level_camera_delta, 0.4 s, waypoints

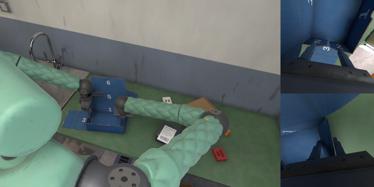R -56 1070 871, 2 96 29, 100 1 -9, 38. L -273 1022 878, 0 100 1, -9 1 -100, 71. Base. Camera 1111, 3 70 72, 100 -4 0

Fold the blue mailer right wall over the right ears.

R505517502504500500481 L499512499499500500501 B500500500
